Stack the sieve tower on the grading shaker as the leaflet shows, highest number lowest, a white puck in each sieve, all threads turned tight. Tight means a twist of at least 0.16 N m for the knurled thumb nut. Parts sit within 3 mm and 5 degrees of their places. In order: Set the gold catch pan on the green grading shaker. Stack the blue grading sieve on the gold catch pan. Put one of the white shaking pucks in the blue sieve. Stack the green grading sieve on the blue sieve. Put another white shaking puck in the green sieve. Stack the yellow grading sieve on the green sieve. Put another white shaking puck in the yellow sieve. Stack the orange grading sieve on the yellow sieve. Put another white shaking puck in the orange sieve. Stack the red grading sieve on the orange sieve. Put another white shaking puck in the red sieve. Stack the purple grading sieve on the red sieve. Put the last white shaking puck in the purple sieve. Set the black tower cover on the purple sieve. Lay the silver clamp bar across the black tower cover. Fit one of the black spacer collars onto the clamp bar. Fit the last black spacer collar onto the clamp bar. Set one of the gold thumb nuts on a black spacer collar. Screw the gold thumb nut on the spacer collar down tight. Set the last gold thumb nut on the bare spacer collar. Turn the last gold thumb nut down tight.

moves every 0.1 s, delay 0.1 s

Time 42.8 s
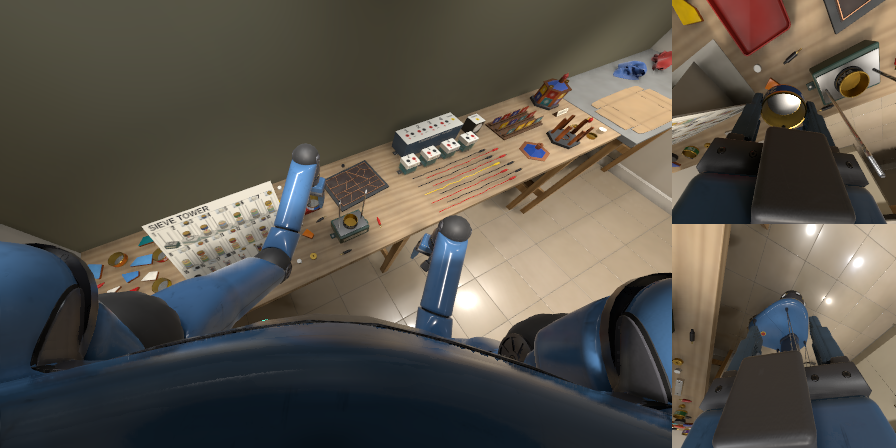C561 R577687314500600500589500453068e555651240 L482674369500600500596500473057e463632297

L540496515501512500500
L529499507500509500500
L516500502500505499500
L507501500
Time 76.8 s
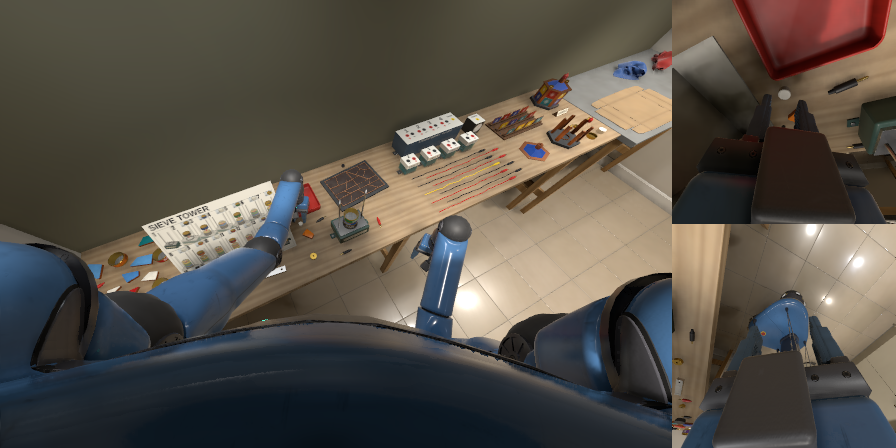C561 R577687314500600500589500453068e555651240 L460710367499599487600500491035e452633297

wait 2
L500505499
L500510499
L501513500
L501514501
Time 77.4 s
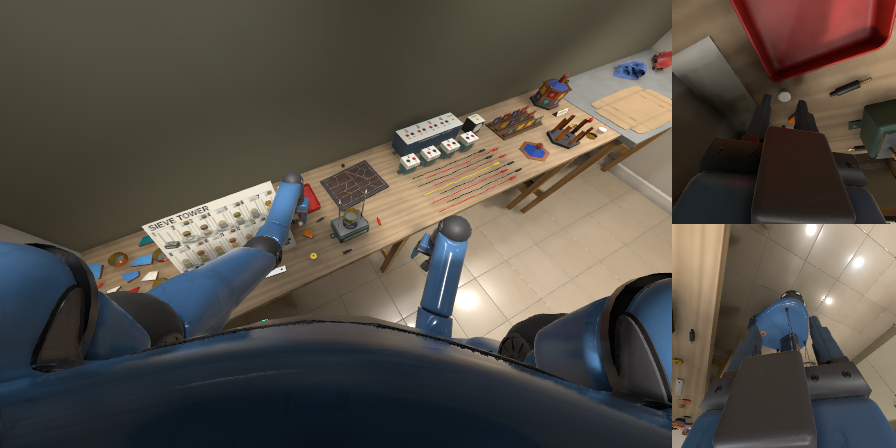C561 R577687314500600500589500453068e555651240 L460713367499599487600500491035e452632299

L500511500
L500506500500500500465
hold
hold
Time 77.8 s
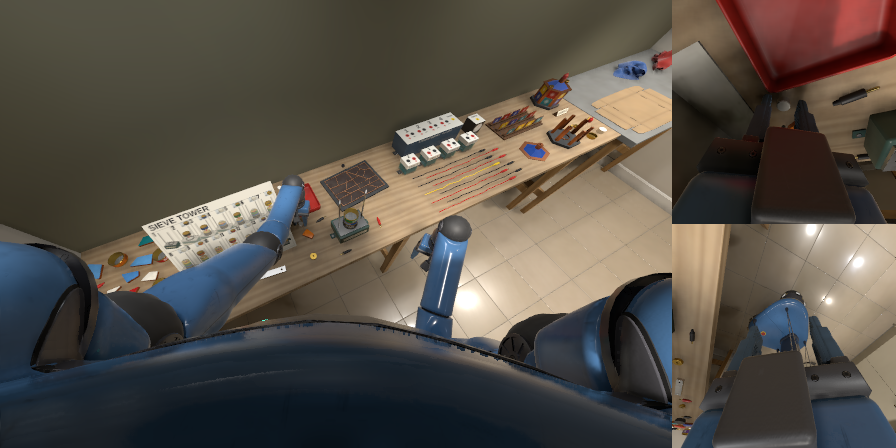C561 R577687314500600500589500453068e555650240 L460717367499599487600500491035e453631300

hold
hold
hold
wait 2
L500493500
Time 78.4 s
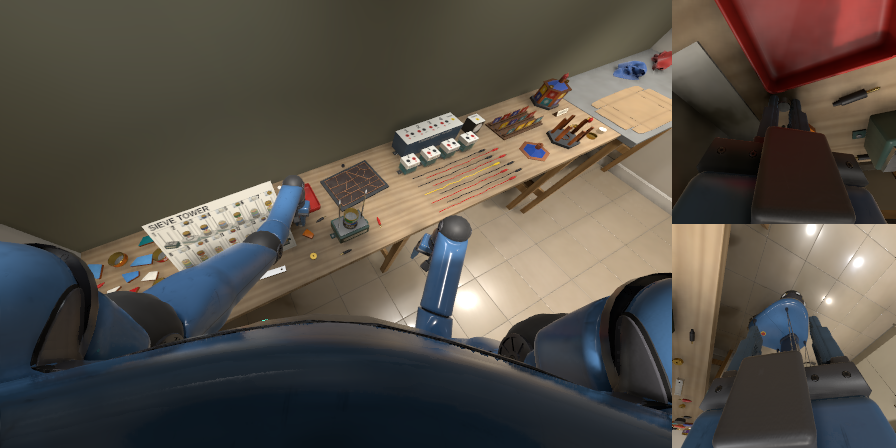C561 R577687314500600500589500453068e555651240 L460717367499599487600500491018e453631300

L501485500
L510474503501502499500
L521465506502504499500
L534460509503506500500
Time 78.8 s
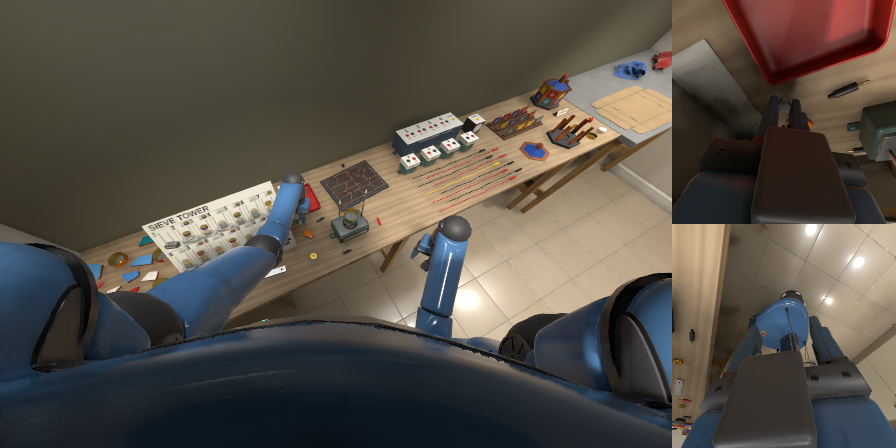C561 R577687314500600500589500453068e555651240 L462711368499599488600500490018e453633298

L544458511504508500500
L549458511504509499500
L550460508504510498500
L550460501504511498500
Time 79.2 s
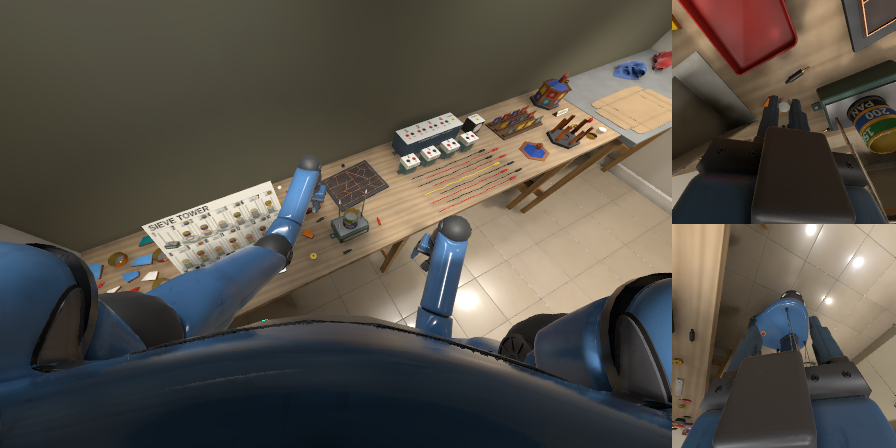C561 R577687314500600500589500453068e554651240 L482691373499600495597500477018e463630299

L549461493504510499500
L546464483503510499500
L542471475501509499500
L535487477500507500500
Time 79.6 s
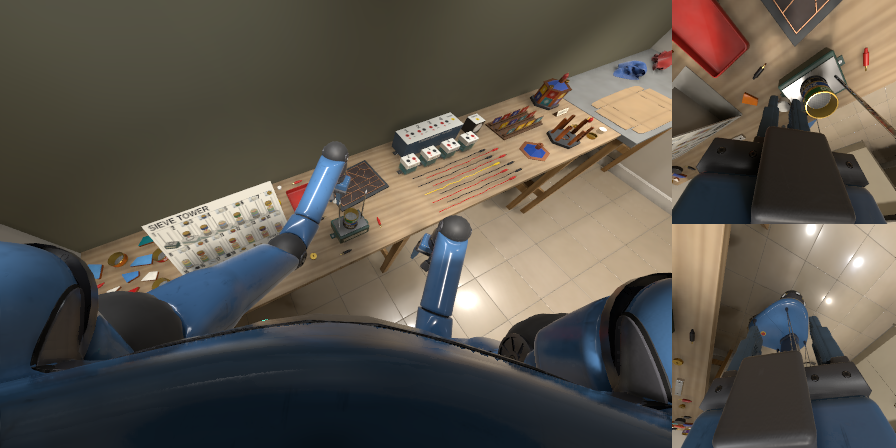C561 R577687314500600500589500453068e555650240 L501676370500600500593500464018e470630297

L527505484500504500500
L518523491500502499500
L509532496500501499500
L503524499
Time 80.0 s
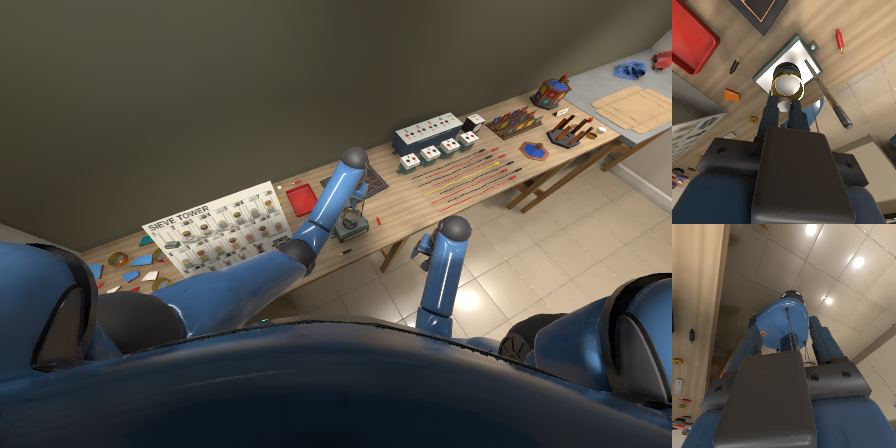C561 R577687314500600500589500453068e554651240 L514679362500600500590500457018e474631293

L500511500500500500500
L500505500
L500505500
L500505500
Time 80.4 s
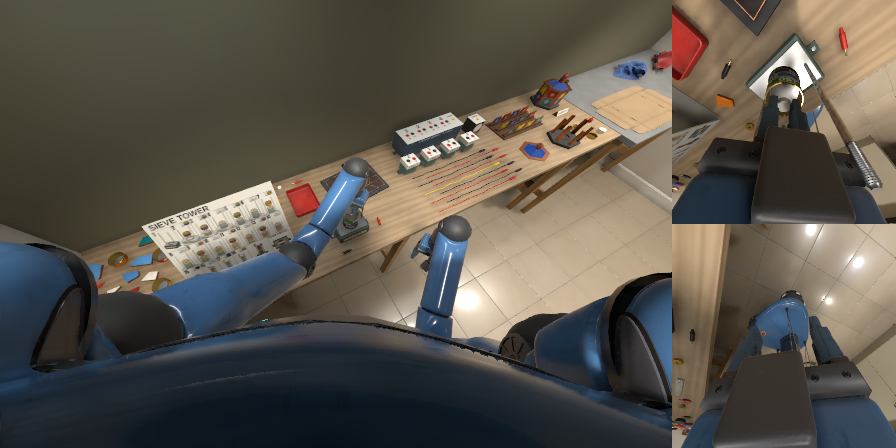C561 R577687314500600500589500453068e555651240 L514684362500600500590500457018e475631293

L500504500
hold
L500501500
hold
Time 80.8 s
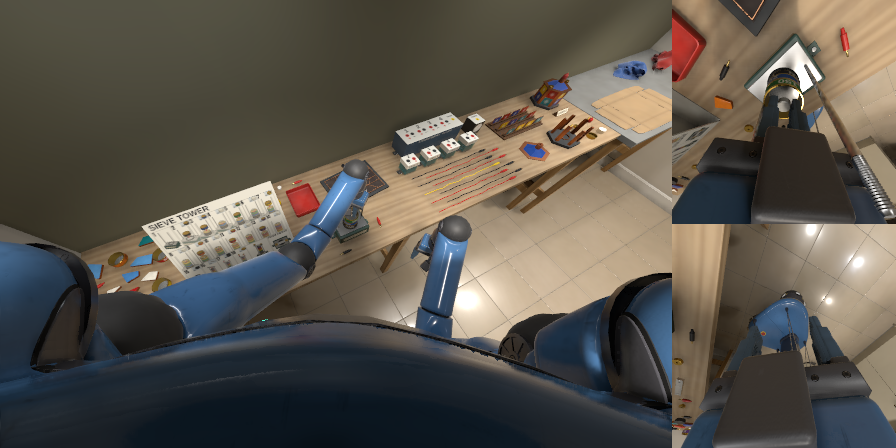C561 R577687314500600500589500453068e554651240 L514686362500600500590500457018e474631292

hold
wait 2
L499501500
L499502500
L499504499
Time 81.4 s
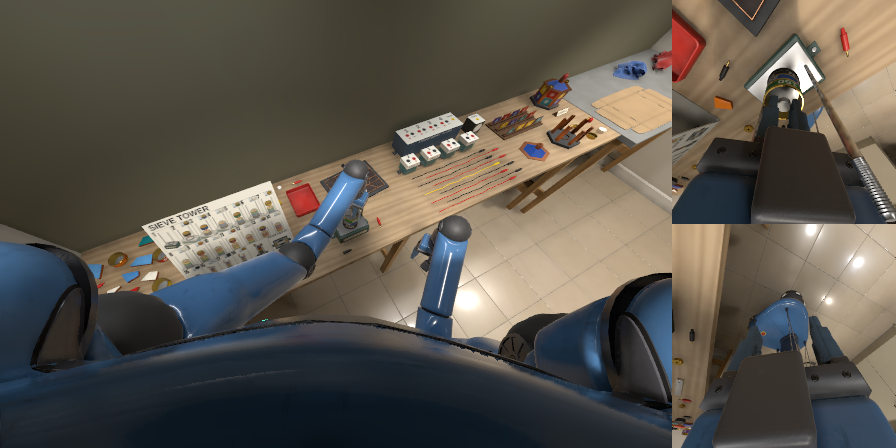C561 R577687314500600500589500453068e554651240 L514686362500600500590500457018e474632292

L500504499
L500504500
L500504500
L500504500
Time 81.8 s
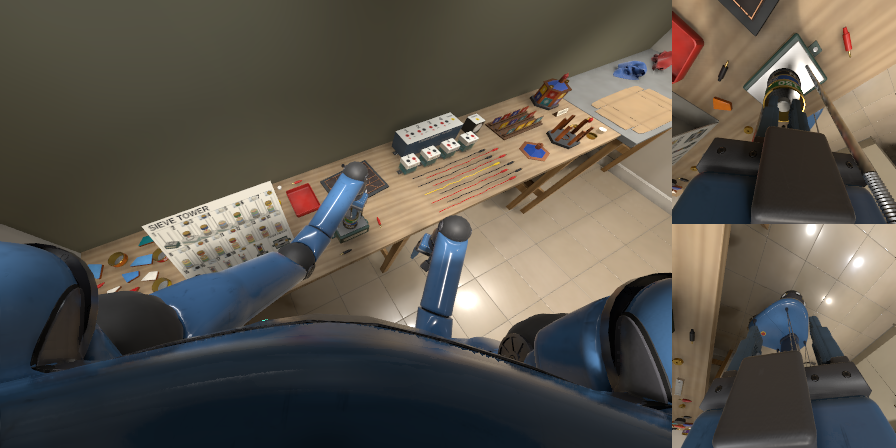C561 R577687314500600500589500453068e555651240 L514688362500600500590500457018e474632292

L500505500
L500505500
L500504500
L500504500
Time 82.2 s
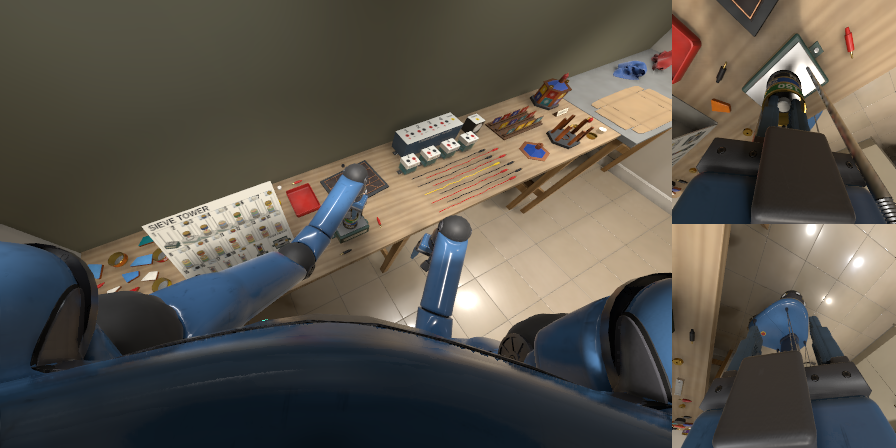C561 R577687314500600500589500453068e555651240 L514691362500600500590500457018e474632292

L500503500
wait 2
L500500500500500500510
L500500499500500500503
hold
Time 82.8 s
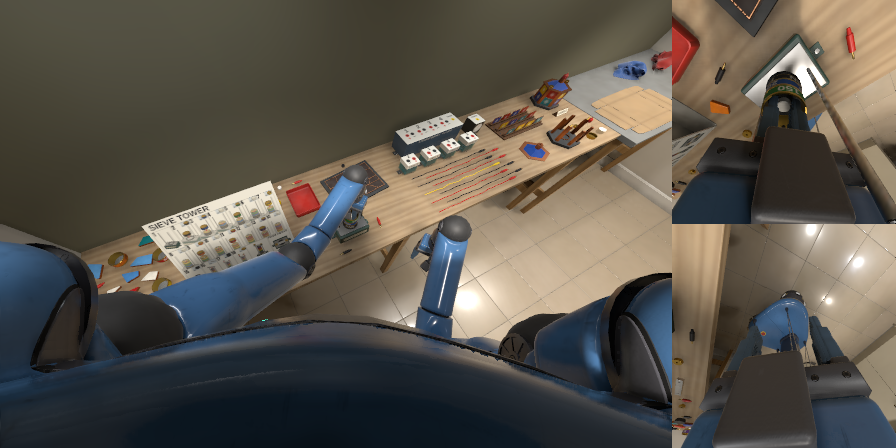C561 R577687314500600500589500453068e555651240 L514692362500600500590500457018e474632292

hold
L499500500
hold
hold
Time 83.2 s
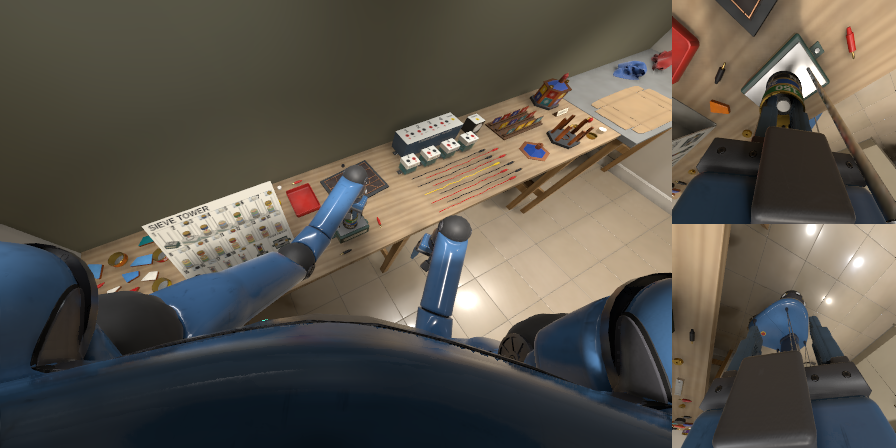C561 R577687314500600500589500453068e554651240 L514692362500600500590500457021e474632292

L500500500
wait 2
L500494500
L500488500
L500486500
L500488500
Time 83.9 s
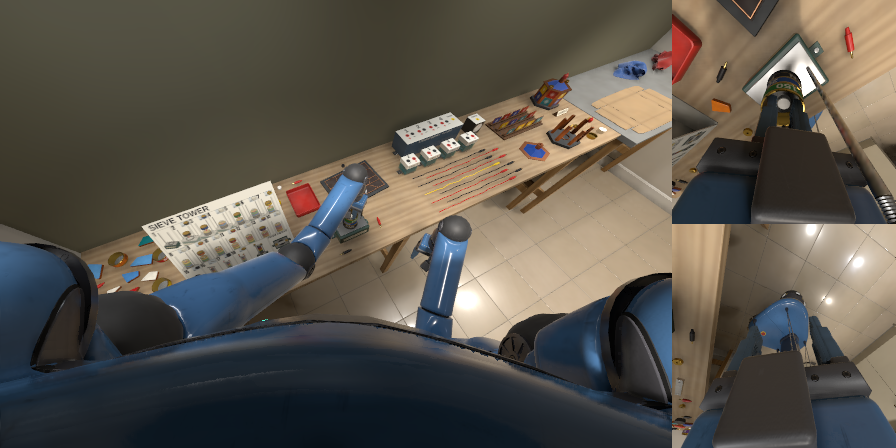C561 R577687314500600500589500453068e555650240 L514689362500600500590500457021e474632292

L500492500
hold
hold
hold
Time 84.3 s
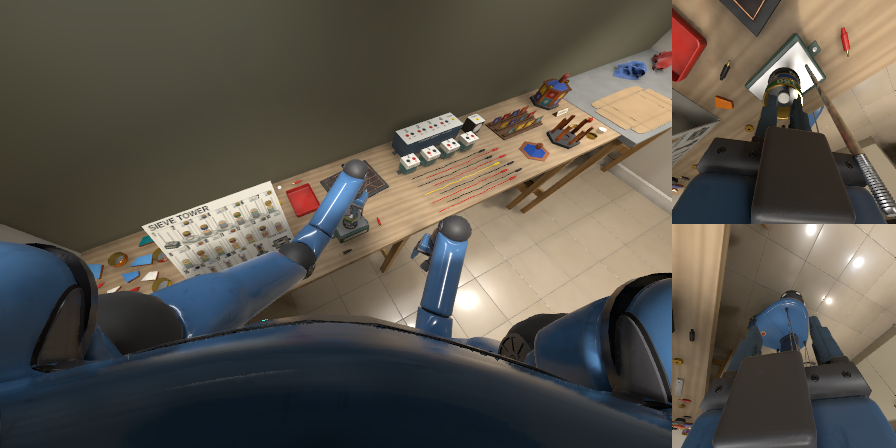C561 R577687314500600500589500453068e555651240 L514686362500600500590500457021e474632292

hold
L500492499
L501483499
L505471496
L510464492500499500500
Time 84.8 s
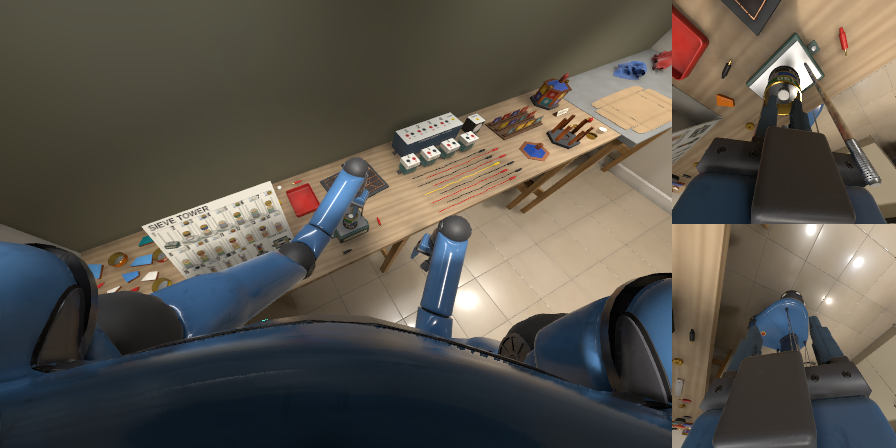C561 R577687314500600500589500453068e555651240 L515681361500600500590500457021e475631293

L516472484500497500500
L520487476500494500540
L513506469499492500540
L501519465499489500540
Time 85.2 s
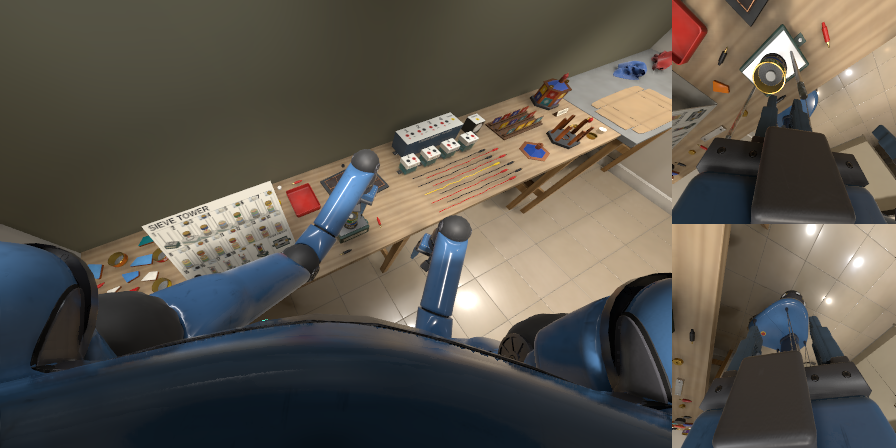C561 R577687314500600500589500453068e554651240 L522671353500600501593500463021e477633288

L479523466500487500540
L459520470500486500537
L445515474499486500500
L440512478499487500500
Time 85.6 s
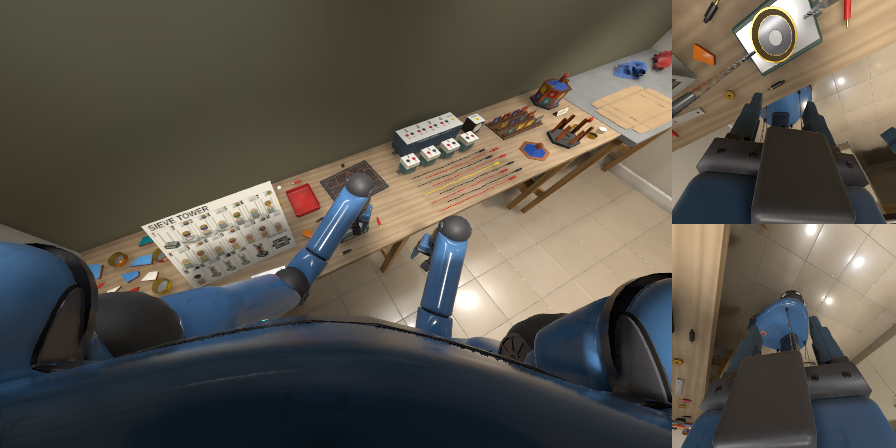C561 R576687314500600500589500453068e554651240 L513680341500600501598500479066e469641277

L438509481500487500500
L438507483500487500500
L437506485500487501500
L436505486500488501500
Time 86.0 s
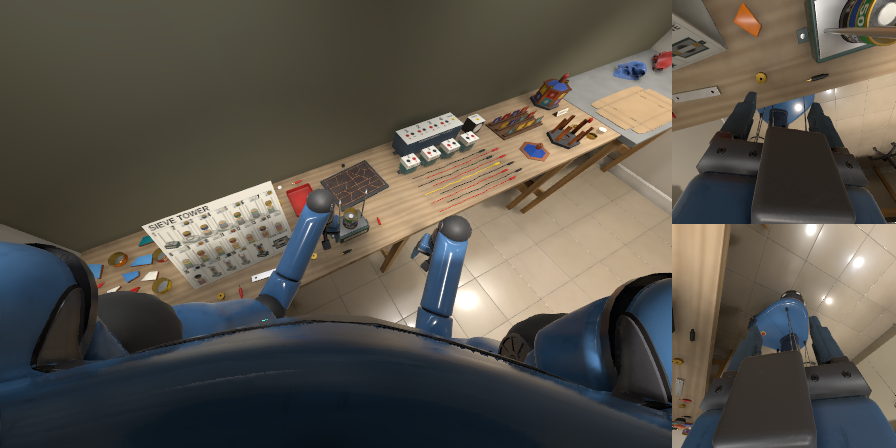C561 R577687314500600500589500453068e555651240 L486684332501600500600499499075e455648262

L435505486500488501500
L436505487500487501500
L436504486499487501500
L436503485499487501500
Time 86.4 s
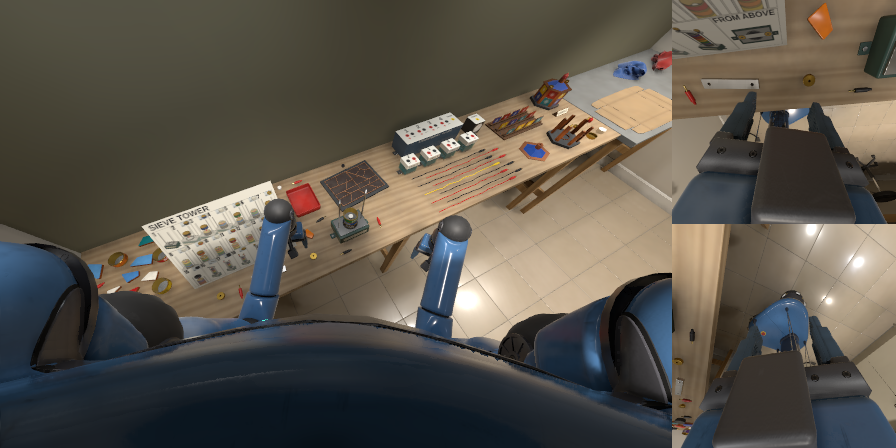C561 R577687314500600500589500453068e555651240 L455686324501600500598499521075e447650247

L437502483500487501500
L437501480500488501500
L438500476500488501500
L440500472500489501500
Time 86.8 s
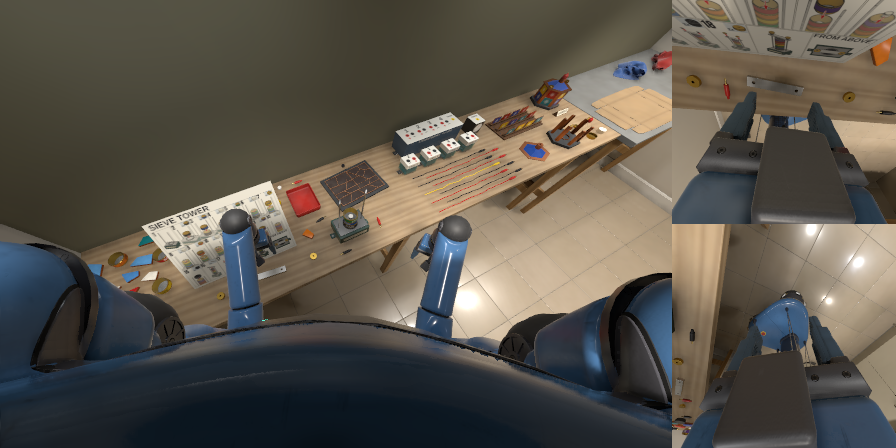C561 R577687314500600500589500453068e554651240 L427687316501600500592499540075e448650241

L442499469500490501500
L443499467500490501500
L443499466499490501500
L442498467499490501500
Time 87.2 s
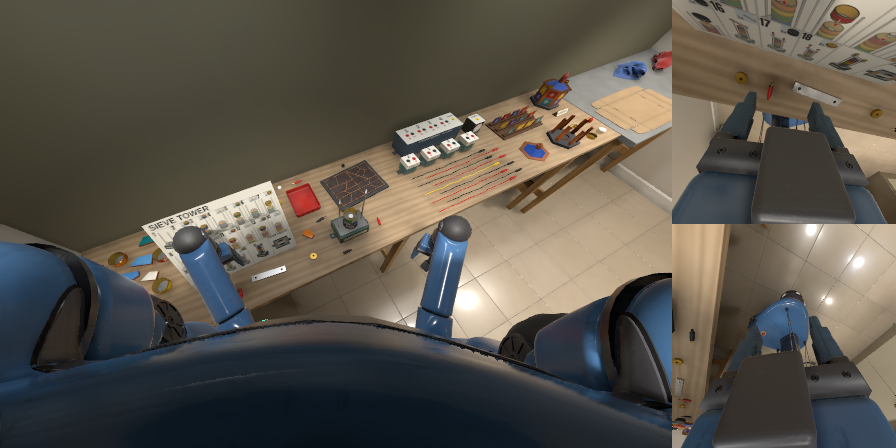C561 R577687314500600500589500453068e555651240 L402686301501600501584499554075e449650242

L440498470499490501500
L438499474499489501500
L435500482499487501500
L433501491500485501500
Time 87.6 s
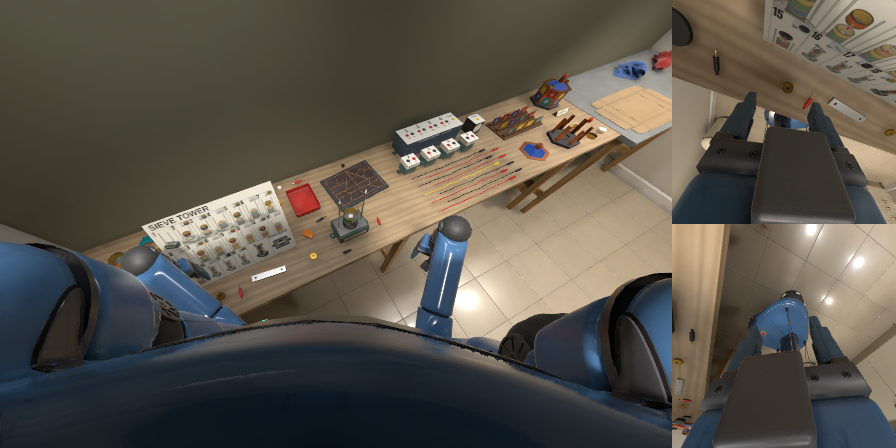C561 R577687314500600500589500453068e554651240 L377686289501600500574499568075e438650249

L434504502500484501500
L435508512499483501500
L438517519499483501500
L445526522500485501500
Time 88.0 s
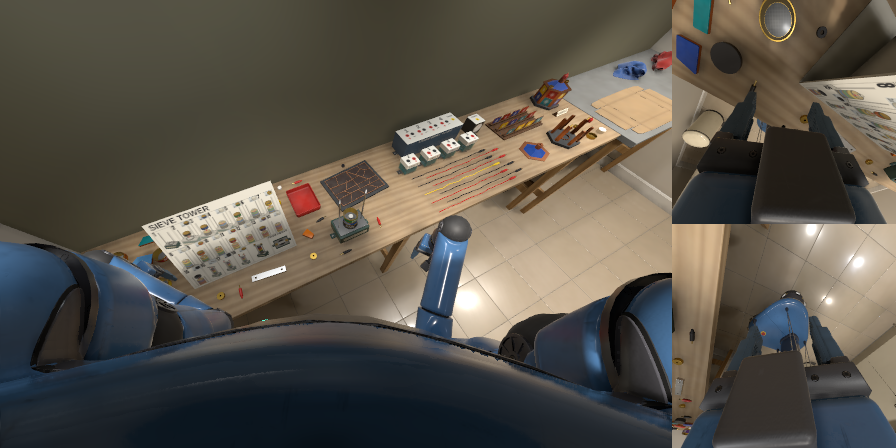C561 R577687314500600500589500453068e555651240 L349689291501600500554500584075e417644258

L460534519500489501500
L474537514500493501500
L487529508500496501500
L495516504
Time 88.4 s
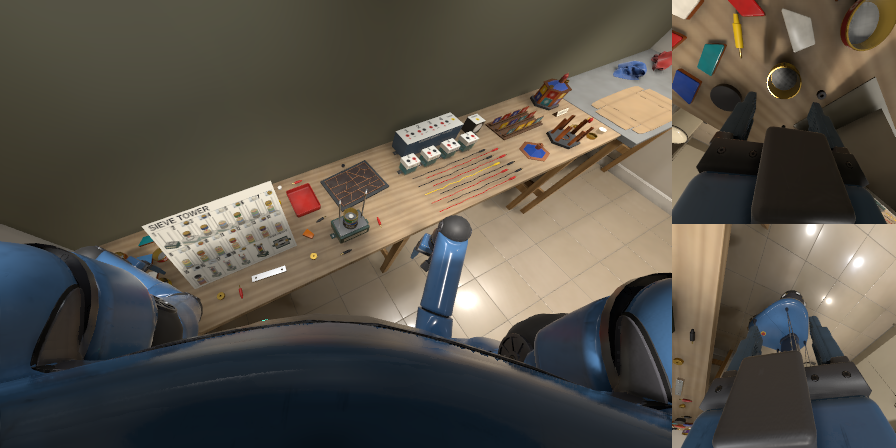C561 R577687314500600500589500453068e555651240 L335702297501600499542500591075e406639263

L498508502
L499505501
hold
hold
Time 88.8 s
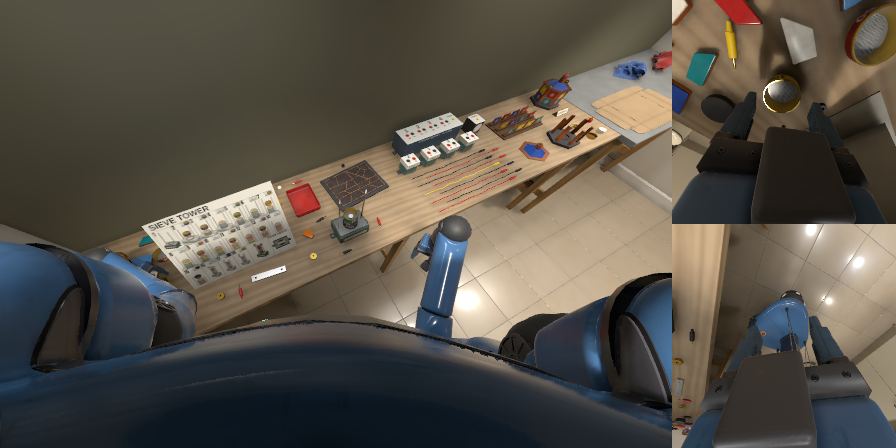C561 R577687314500600500589500453068e554651240 L333708298501600499540500591075e404638264

hold
hold
L499506499
L499512498
L499517498
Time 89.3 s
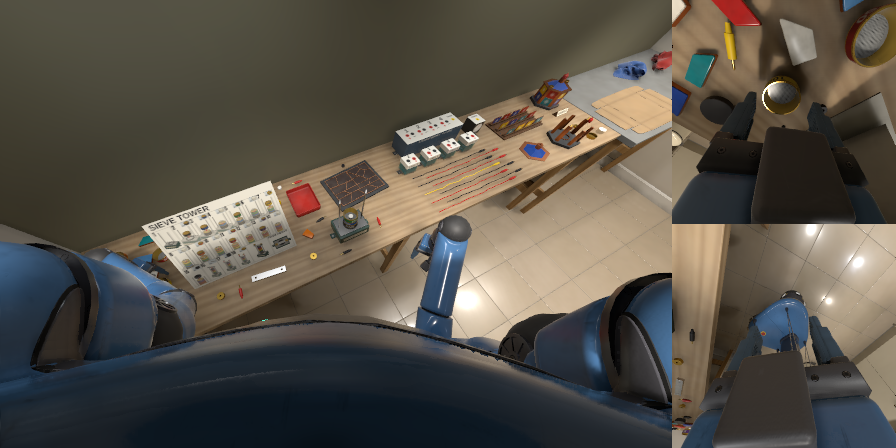C561 R577687314500600500589500453068e554651240 L333710298501600500541500591075e404637264

L499518499
L499514499
L499507499501500501460
L500503500501500501460
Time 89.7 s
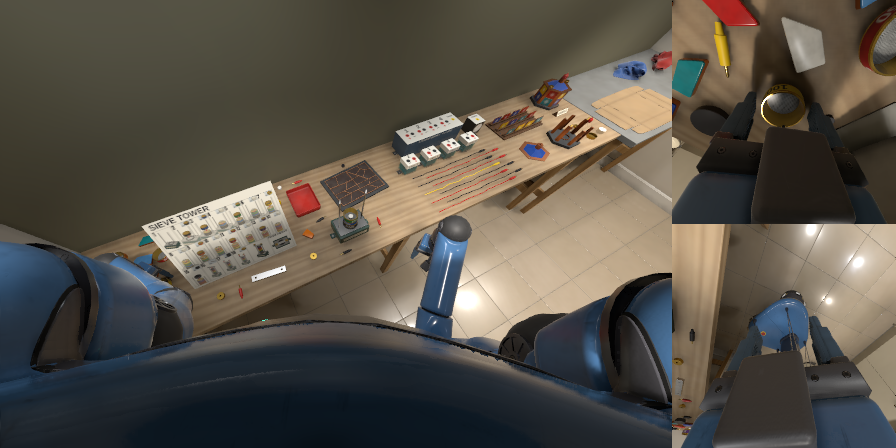C561 R577687314500600500589500453068e555651240 L333717297501600500541500591075e402636265

L501501500500500500460
hold
L500499500500500500460
L500500500500500500460
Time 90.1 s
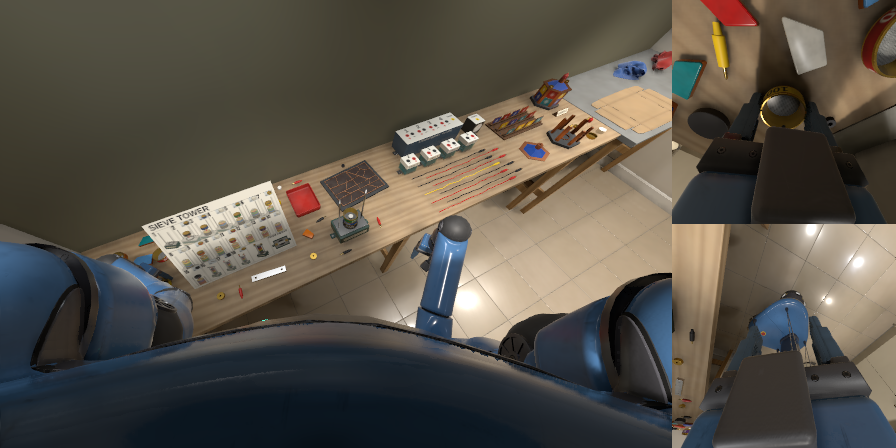C561 R577687314500600500589500453068e554651240 L332717297500600500541500591058e402636265

L500500500500500500490
L500500500500500500490
L500500500500500500490
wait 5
L500493500
L501483499
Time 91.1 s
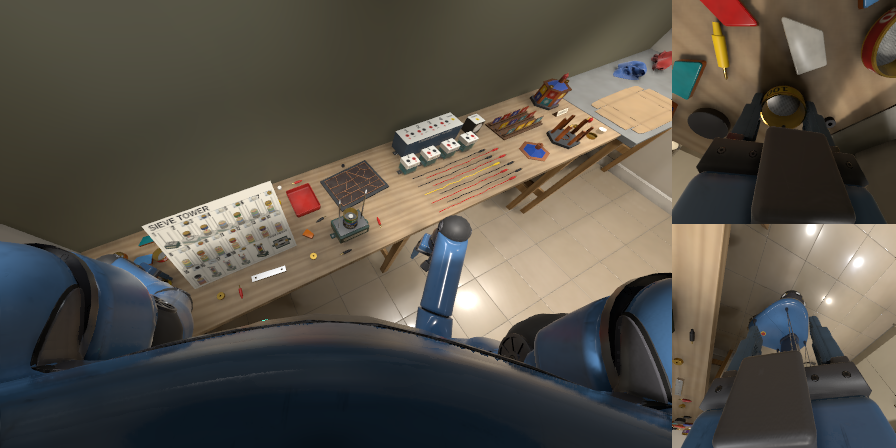C561 R577687314500600500589500453068e555651240 L333717297500600500541500591058e403637265

L505470497500501500500
L513460494500503500500
L527457490500505500500
L540460486500508500500
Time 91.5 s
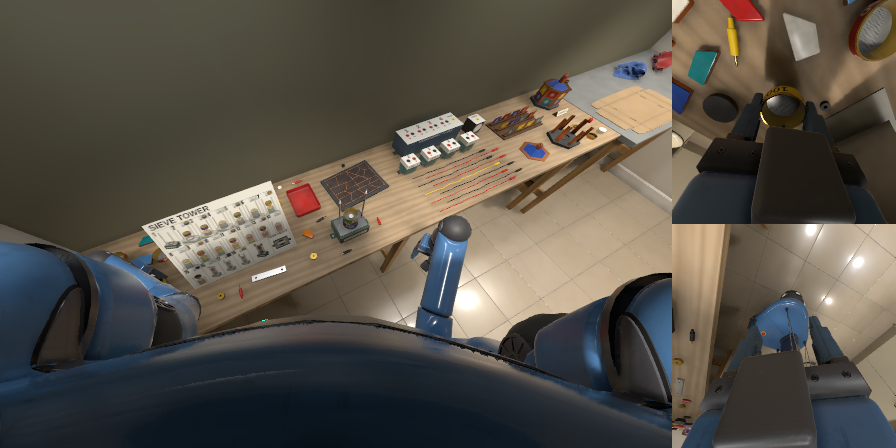C561 R577687314500600500589500453068e555650240 L337703295499600500543500590058e412642261

L550468485499510499500
L557477487499511499500
L561484492500512499500
L563488499500513499500
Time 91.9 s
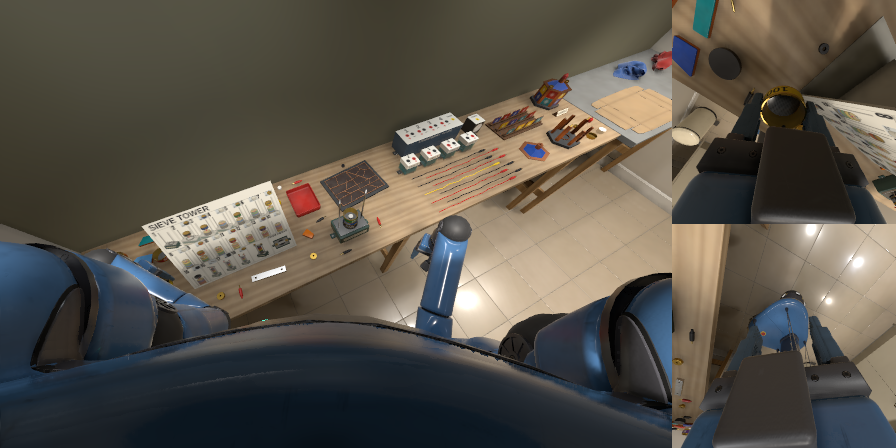C561 R577687314500600500589500453068e555651240 L359690290499600500556500583058e431649253

L564491508500513499500
L563494515500512499500
L561497521500512499500
L560499526500512499500
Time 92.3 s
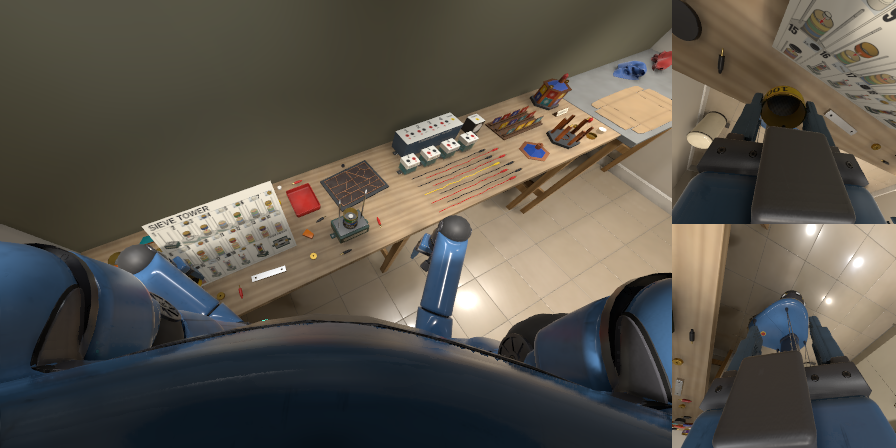C561 R577687314500600500589500453068e554651240 L386686294499600500571500571058e446651244

L558500529500512499500
L557501531500512499500
L557502531500512499500
L559502530500513499500
